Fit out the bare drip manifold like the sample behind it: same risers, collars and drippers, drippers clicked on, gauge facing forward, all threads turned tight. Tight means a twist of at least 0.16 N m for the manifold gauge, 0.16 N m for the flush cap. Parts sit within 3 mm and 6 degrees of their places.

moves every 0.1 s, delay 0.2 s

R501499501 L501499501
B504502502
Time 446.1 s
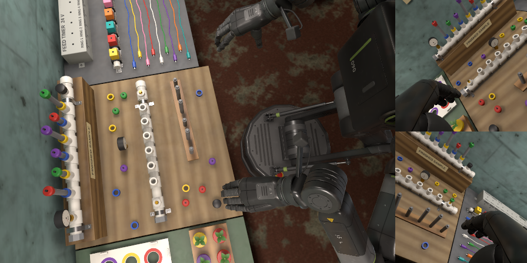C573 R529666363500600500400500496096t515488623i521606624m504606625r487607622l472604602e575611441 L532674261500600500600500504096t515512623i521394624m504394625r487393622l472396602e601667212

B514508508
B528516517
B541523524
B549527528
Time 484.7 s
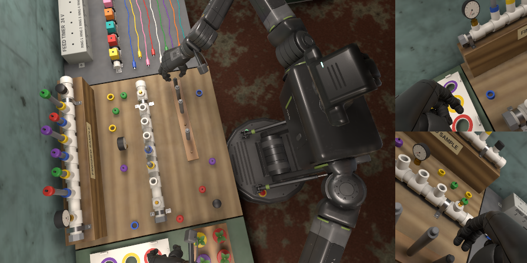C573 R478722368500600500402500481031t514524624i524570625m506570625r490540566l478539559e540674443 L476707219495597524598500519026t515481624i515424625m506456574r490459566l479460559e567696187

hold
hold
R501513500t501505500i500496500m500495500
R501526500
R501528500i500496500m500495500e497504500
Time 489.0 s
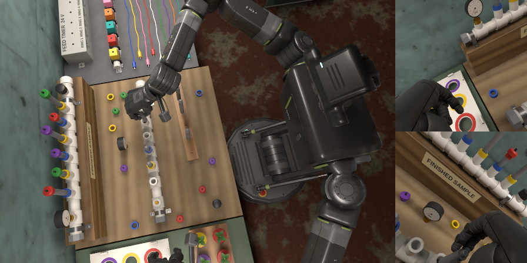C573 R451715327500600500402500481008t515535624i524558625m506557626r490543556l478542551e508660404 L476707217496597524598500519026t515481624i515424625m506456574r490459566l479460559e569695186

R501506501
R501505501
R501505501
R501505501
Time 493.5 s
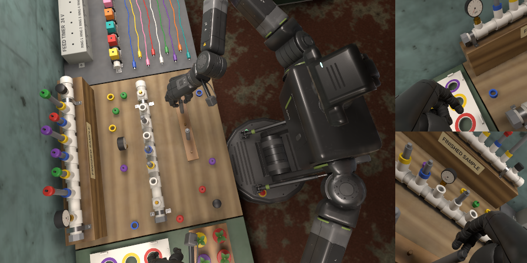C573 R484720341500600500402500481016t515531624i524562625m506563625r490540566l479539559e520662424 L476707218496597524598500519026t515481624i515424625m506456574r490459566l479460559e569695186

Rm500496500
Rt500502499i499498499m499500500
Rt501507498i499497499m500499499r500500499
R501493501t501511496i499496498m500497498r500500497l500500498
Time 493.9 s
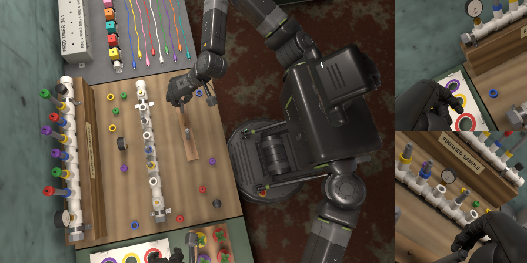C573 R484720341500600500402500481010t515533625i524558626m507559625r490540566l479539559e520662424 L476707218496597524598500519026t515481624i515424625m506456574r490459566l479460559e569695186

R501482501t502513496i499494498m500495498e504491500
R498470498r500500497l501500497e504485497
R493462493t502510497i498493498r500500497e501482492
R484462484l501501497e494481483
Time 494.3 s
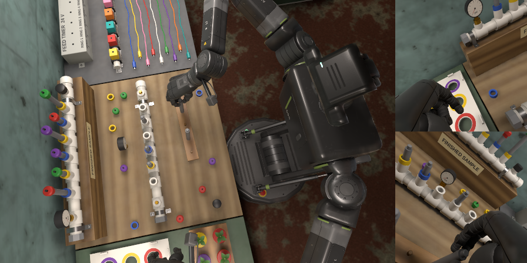C573 R484718341500600500402500481008t515535624i524558625m506559625r490540564l479539558e521661424 L476707218496597524598500519026t515481624i515424625m506456574r490459566l479460559e569695186

R474469474r500500497e486482472
R465479466e479486462
R461487462r499500497l500500498e477490458
R460492462e478494457
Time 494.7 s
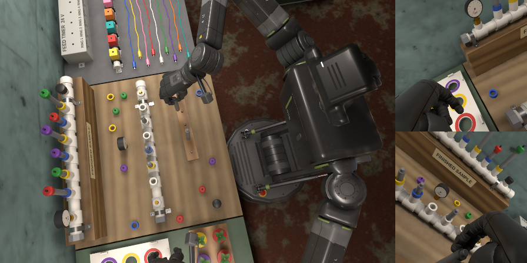C573 R479704335500600500402500481008t515535624i524558626m506559625r491540561l479540555e519654418 L476707218495597524598500519026t515481624i515424625m506456574r490459566l479460559e569695186

R461494462e479498456
R467499468r500501498l500501499e483501462
R477506478
R487509489
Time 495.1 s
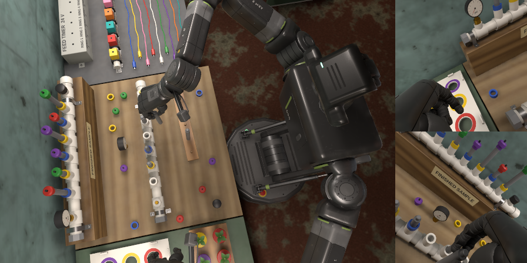C573 R461701319501600500402501481008t515535624i524558626m506559625r490540558l479540553e509651398 L476707218496597524598500519026t515481624i515424625m506456574r490459566l479460559e569695186

Rt501510497r500502499l500501499
hold
hold
hold
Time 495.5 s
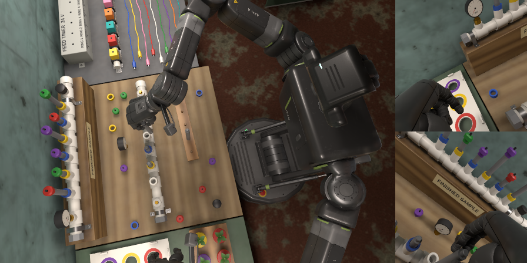C573 R456703314500600500402500481008t515535624i524558626m506559625r490541557l478541552e507652395 L476707217496597524598500519026t515481624i515424625m506456574r490459566l479460559e569695186

hold
R499499500499500501500
R497500499
R496500498499500502500
R495500498499500502500
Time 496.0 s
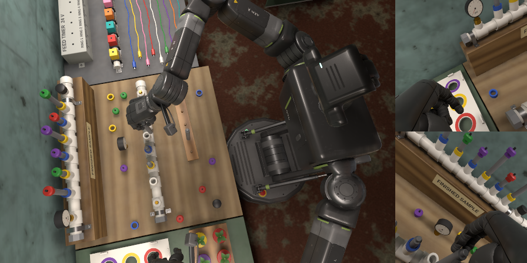C573 R456703314500600500402500481008t514535624i524558626m506559625r490543556l478542551e507652395 L476707217496597524598500519026t515481624i515424625m506456574r490459566l479460559e569695186

R495500498498500502500
R496501499498500502500
R498502499
R500504501
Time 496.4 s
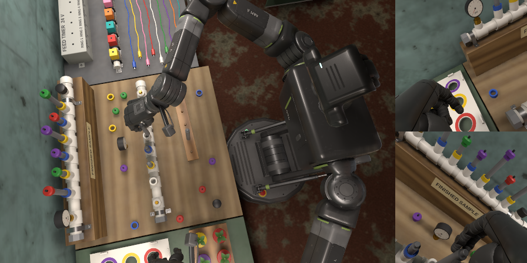C573 R454704313497600498402497481008t514535624i524558626m506559625r490543556l478542551e506653394 L476707217496597524598500519026t515481624i515424625m506456574r490459566l479460559e569695186

R501505501
R501506501
R500505501
R500505501
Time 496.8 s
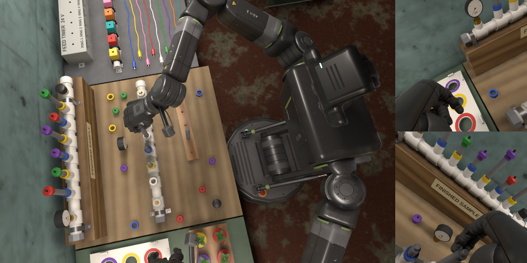C573 R453706312496600497402496481008t514535624i524558626m506559625r490543556l478542551e506654394 L476707217496597524598500519026t515481624i515424625m506456574r490459566l479460559e569695186

R501505501
R501506501
R501506501
R501505501
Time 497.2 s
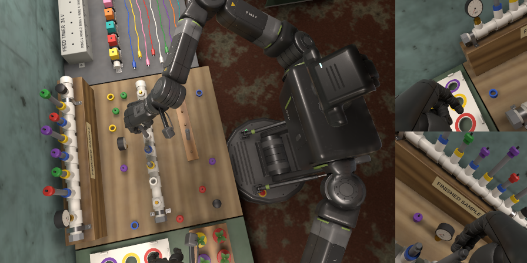C573 R453708312496600497402496481008t514535624i524558626m506559625r490543556l478542551e506655394 L476707217496597524598500519026t515481624i515424625m506456574r490459566l479460559e569695186

R501505501
hold
hold
hold
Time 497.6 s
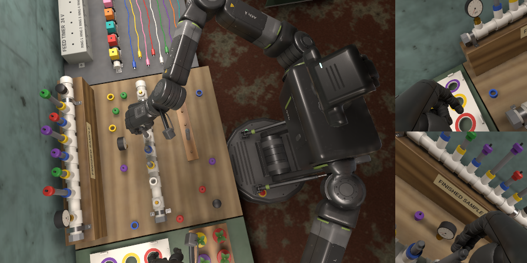C573 R453710312496600497402496481008t514535624i524558626m506559625r490543556l478542551e505656394 L476707217496597524598500519026t515481624i515424625m506456574r490459566l479460559e569695186

R501499502t501507498i499495498m500496498
R501500502t500502500i500499500m500499500
Rt500499500i500501500m500501500
R501500501t500499500i500502500m500502500
Rt500498500i500502500m500502500
Rt500498500i500503500m500503500
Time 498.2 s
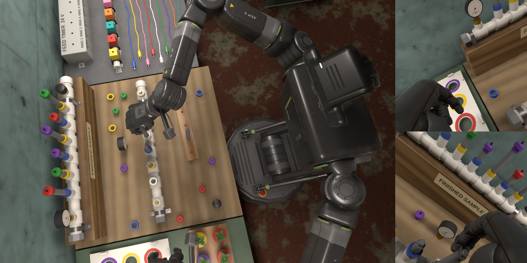C573 R453711313496600497402496481010t514534625i524559626m506559625r490543556l478542551e505657394 L476707217496597524598500519026t515481624i515424625m506456574r490459566l479460559e569695186

Rt500494500i500507500m500506500r500499502l500499501
R501492501t501494500i500508500m500506500r500499504l501498503
R501481501t501495500l501498506e503490497
R504469501i500502500r500499506l500500504e506484498
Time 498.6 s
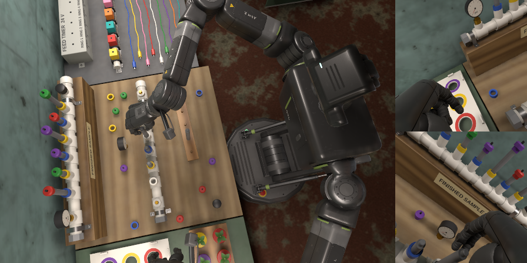C573 R453711312496600497402496481020t514530624i524564626m506565625r490542557l478541552e505657394 L476707217496597524598500519026t515481624i515424625m506456574r490459566l479460559e569695186

R510464501l500500502
R522471502500500499500t500497500i500502499m500502500r500499505l500500502
R537485503r500500502
R551501503501500498500m500502500r500500502l500500502e508490508
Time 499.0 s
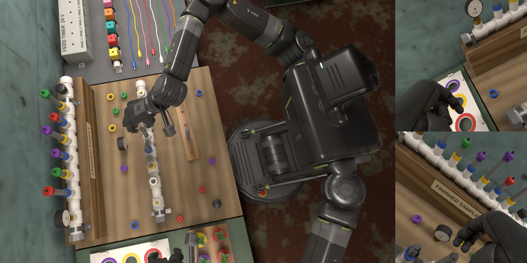C573 R455702312496600497402496481026t515526624i524568626m506568625r490541563l478540556e507652394 L476707217496597524598500519026t515481624i515424625m506456574r490459566l479460559e569695186

R556511503502500498500e507491506
R557517502e505492502
R555520502502500498500l501500501
R546520502
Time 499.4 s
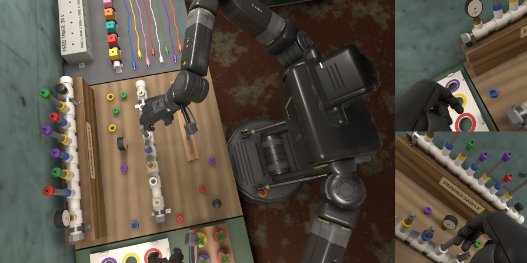C573 R471700313498600498402498481031t514524624i524570625m506570625r490540566l478540558e510648397 L476707218496597524598500519026t515481624i515424625m506456574r490459566l479460559e569695186

R532520502l500499501
R518517502
hold
R502502501
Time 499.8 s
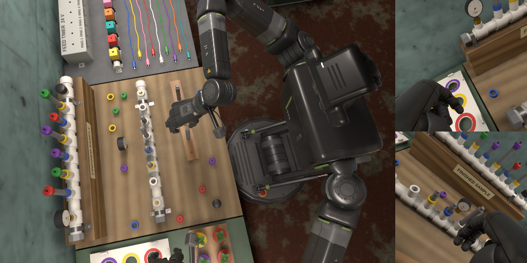C573 R489708313499600500402499481031t514524624i524570625m506570625r490540566l479539559e510647397 L476707217496597524598500519026t515481624i515424625m506456574r490459566l479460559e569695186

hold
hold
R501514501t501505500i500497500m500495500
R501527501
R501529501t500505500i500497500m500495500
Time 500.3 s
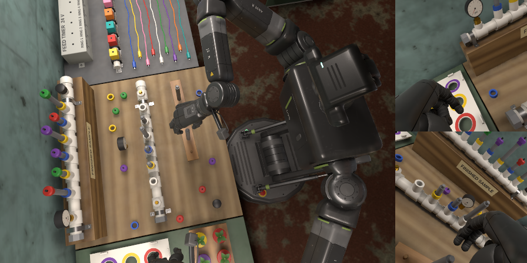C573 R491711313500600500402500481031t514524624i524570625m506570625r490540566l478539560e510648396 L476707217496597524598500519026t515481624i515424625m506456574r490459566l479460559e569695186

R500517501t500504500i500497500m500495500e496506497
R501506501t500504500i500497500m500495500
Rt500504500i500497500m500495500
Rt500504500i500496500m500495500
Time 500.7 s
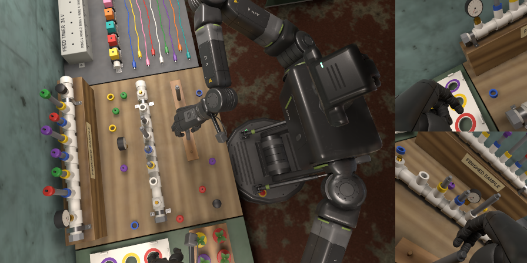C573 R490720313500600500402500481021t515529624i524566625m506564625r490540566l478539560e507652395 L476707217496597524598500519026t515481624i515424625m506456574r490459566l479460559e569695186

Rt500504500m500495500
Rt499500500i500496501m500499500
Ri500496500
Ri500495500
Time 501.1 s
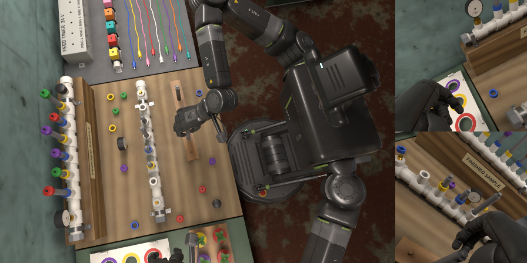C573 R491720313500600500402500481012t515533625i524562625m506559626r490540566l478539560e507652395 L476707217495597524598500519026t515481624i515424625m506456574r490459566l479460559e569695186

R501493501i500494500
R501483501
R499471498t501505499i499499499m500498499
R495463493t502510497i499499498m500496498r500500498l501501498
